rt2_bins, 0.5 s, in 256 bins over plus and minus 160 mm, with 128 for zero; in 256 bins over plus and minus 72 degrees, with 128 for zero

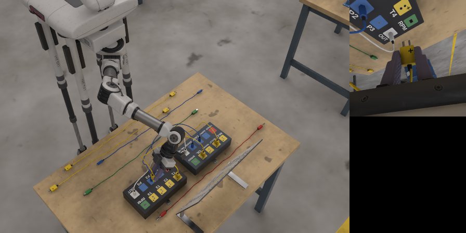R 854 -271 203, -1 -58 -81, 96 -24 16, 23. Base. Camera 1511 -815 1649, -45 45 -77, 70 71 1

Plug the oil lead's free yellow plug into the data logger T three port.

0 164 150 78 132 141 147 255 128 128 128
